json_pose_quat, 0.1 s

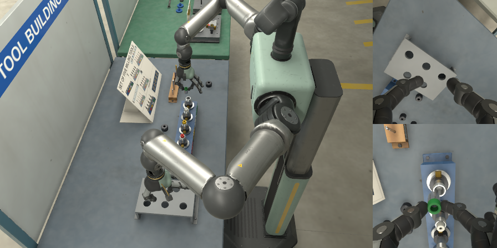R 427 -345 206, 1 0 -100, -100 -1 -1, 14, tips 0 -18 145, 23 84 143, 0 14 147, -23 79 145. L 451 350 316, 1 0 -100, 85 52 1, 32, tips 0 26 145, 23 -103 129, 0 -24 146, -23 -102 129. Base. Camera 259 891 1346, 9 -65 -75, -99 -9 -5
{"right": {"position": [0.427, -0.345, 0.206], "rotation": [0.003, -0.710, 0.704, -0.004], "gripper": 0.014, "thumb": [0.000, -0.018, 0.145], "index": [0.023, 0.084, 0.143], "middle": [0.000, 0.014, 0.147], "ring": [-0.023, 0.079, 0.145]}, "left": {"position": [0.451, 0.350, 0.316], "rotation": [0.004, 0.489, 0.872, 0.001], "gripper": 0.032, "thumb": [0.000, 0.026, 0.145], "index": [0.023, -0.103, 0.129], "middle": [0.000, -0.024, 0.146], "ring": [-0.023, -0.102, 0.129]}, "base": [0.000, 0.000, 0.000]}

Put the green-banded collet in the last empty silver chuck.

{"right": {"position": [0.422, -0.345, 0.187], "rotation": [0.000, -0.700, 0.714, -0.002], "gripper": 0.000, "thumb": [0.000, -0.011, 0.142], "index": [0.023, 0.080, 0.144], "middle": [0.000, 0.003, 0.142], "ring": [-0.023, 0.078, 0.145]}, "left": {"position": [0.453, 0.349, 0.315], "rotation": [0.005, 0.489, 0.872, 0.001], "index": [0.023, -0.103, 0.128]}}
